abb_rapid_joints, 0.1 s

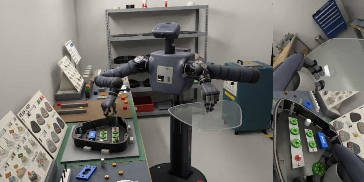R joints 61 47 -67 122 40 -85 66, 512 -157 88, -1 0 -100, 100 3 -1, 16, tips 17 25 107, 17 67 108, 6 45 63, -10 43 56, -22 42 51. L joints 62 90 -48 133 52 -98 82, 429 446 233, 13 14 -98, -68 -71 -19, 7, tips 15 -36 124, 24 -58 125, 7 -58 125, -10 -43 56, -22 -42 51. Torso joints 702. Base. Camera 1667 955 734, -76 -59 -29, -60 80 -4
T_ROB_R: MoveAbsJ [61.3,47.4,-67.5,121.9,40.5,-85.1,65.7], vmax, fine, tool0;
T_ROB_R: g_MoveTo 16.2;
T_ROB_R: Set_thumb [17.1,24.8,106.8];
T_ROB_R: Set_index [17.2,67.0,107.9];
T_ROB_R: Set_middle [6.3,44.9,62.6];
T_ROB_R: Set_ring [-10.5,43.3,55.6];
T_ROB_R: Set_little [-22.1,41.9,50.8];
T_ROB_L: MoveAbsJ [62.4,89.6,-47.7,133.3,51.7,-97.7,82.2], vmax, fine, tool0;
T_ROB_L: g_MoveTo 6.9;
T_ROB_L: Set_thumb [15.2,-35.9,123.5];
T_ROB_L: Set_index [24.4,-57.7,125.4];
T_ROB_L: Set_middle [6.8,-58.0,125.5];
T_ROB_L: Set_ring [-9.9,-43.2,55.6];
T_ROB_L: Set_little [-21.7,-41.6,51.2];
Set_torso [702.0];
Set_base [0.0,0.0,0.0];

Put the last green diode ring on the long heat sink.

T_ROB_R: MoveAbsJ [61.3,41.3,-69.0,117.0,37.4,-85.1,66.1], vmax, fine, tool0;
T_ROB_R: g_MoveTo 1.1;
T_ROB_R: Set_thumb [16.9,31.5,104.3];
T_ROB_R: Set_index [18.6,59.0,104.6];
T_ROB_R: Set_middle [6.4,44.9,62.5];
T_ROB_R: Set_ring [-10.2,42.8,55.7];
T_ROB_R: Set_little [-21.5,41.2,50.9];
T_ROB_L: MoveAbsJ [62.6,89.6,-47.4,133.5,51.9,-98.1,82.2], vmax, fine, tool0;
T_ROB_L: g_MoveTo 0.0;
T_ROB_L: Set_thumb [17.6,-54.9,116.2];
T_ROB_L: Set_index [21.7,-47.7,121.3];
T_ROB_L: Set_middle [5.8,-48.1,120.4];
T_ROB_L: Set_ring [-10.0,-43.5,55.4];
T_ROB_L: Set_little [-21.0,-40.8,51.9];
